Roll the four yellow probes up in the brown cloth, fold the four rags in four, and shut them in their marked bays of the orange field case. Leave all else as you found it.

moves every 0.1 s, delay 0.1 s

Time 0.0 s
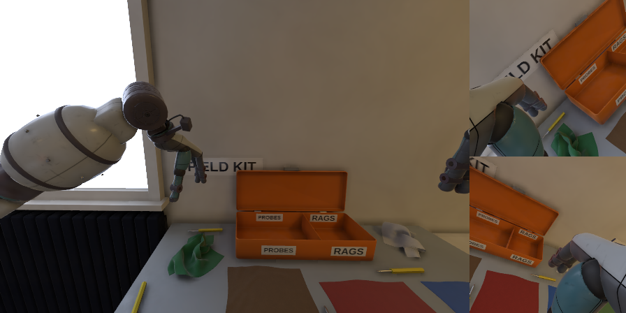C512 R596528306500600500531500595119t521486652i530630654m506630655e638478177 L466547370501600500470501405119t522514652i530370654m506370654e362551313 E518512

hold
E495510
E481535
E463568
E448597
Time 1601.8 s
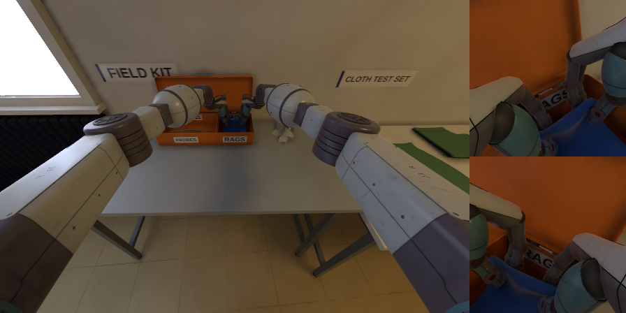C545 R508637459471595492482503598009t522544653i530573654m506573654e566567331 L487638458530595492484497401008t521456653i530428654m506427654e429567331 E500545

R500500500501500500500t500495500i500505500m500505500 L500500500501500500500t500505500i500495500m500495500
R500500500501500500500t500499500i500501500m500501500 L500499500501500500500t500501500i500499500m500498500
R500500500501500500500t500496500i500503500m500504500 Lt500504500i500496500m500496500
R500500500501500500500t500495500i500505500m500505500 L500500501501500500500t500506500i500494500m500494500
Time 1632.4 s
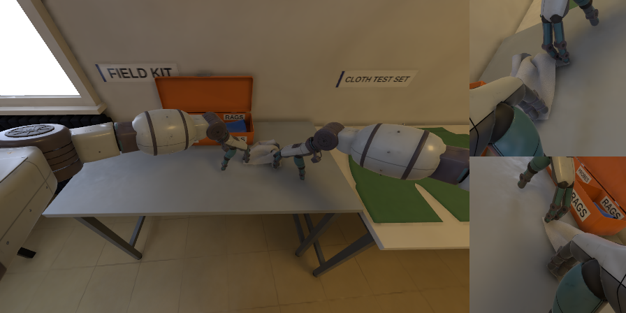C545 R561649376509599493424512564110t521492653i530623654m505623654e649562282 L499649389490599494417488446109t522507653i530377655m505377655e390567318 E500545

R500504498499495499500 L486503490498498501500
R500504498499496499500 L487503490498497501500
R500504498498496499500 L487502490
R500504498498495499500m501501500 L486503491499498502500
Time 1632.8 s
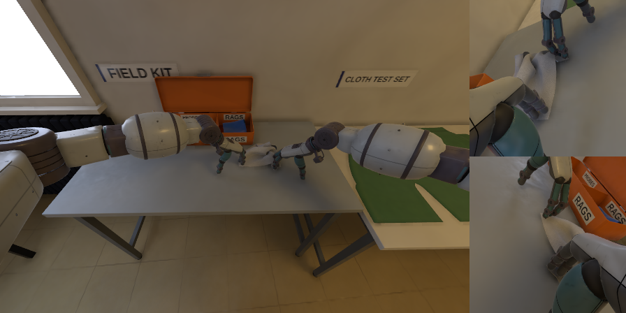C545 R561649376510599493420512559110t521492653i530623654m506622655e649563282 L494649385490599494418489443109t522507653i530377655m506377654e384566315 E500545

R500504498498495499500m501501500 L487503491499497501500
R500503498498495500500 L487503491
R500503498498495500500m501501500 L487503490498497501500
R500504498499496499500 L488503491
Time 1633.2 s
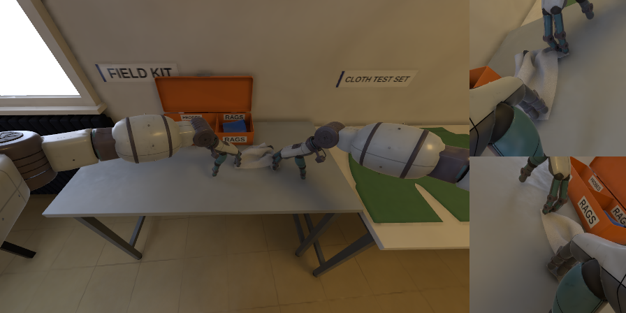C545 R561649375510599493416512554110t521492653i530623654m506623654e648563283 L489649381490599494420488441109t522507653i530377655m506377654e379566311 E500545

R500503499499497499500 L490503493499498501500m499502501
R500503499499498499500m501501501 L493503495
R500503499499498499500 L495503497
Rm500501501
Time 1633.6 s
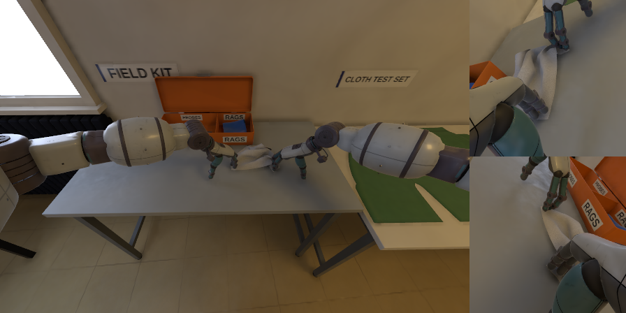C545 R561649375510599494414512550110t521492653i530623654m506623654e648563283 L485649378491599493422488439109t522507653i530377655m506377655e375566308 E500545

hold
hold
R500504500
L499504499
R499504499m500501500 L498503498498499501500m500502500
